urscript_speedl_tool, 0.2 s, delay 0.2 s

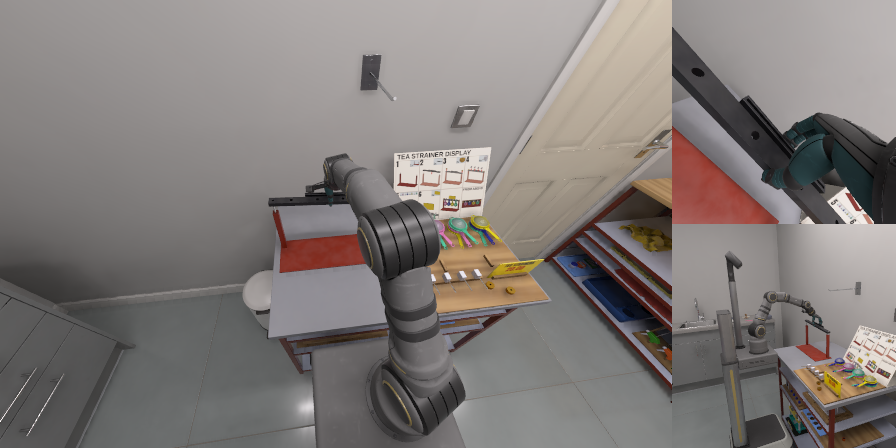R -20 498 583, 0 100 1, -13 -1 99, 34, tips 13 15 105, 18 62 105, 4 62 106. Base. Head -8 47. Camera 1553, 0 73 68, 100 0 0

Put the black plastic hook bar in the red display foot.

speedl(in_tool([0.002, 0.000, 0.008, 0.00, 0.00, 0.00]), a=5)
rq_move(193)
set_thumb([0.000, 0.000, 0.000])
set_index([0.000, 0.000, 0.000])
set_middle([0.000, 0.000, 0.000])
set_base([0.000, 0.000, 0.00])
set_head([0.00, 0.00])
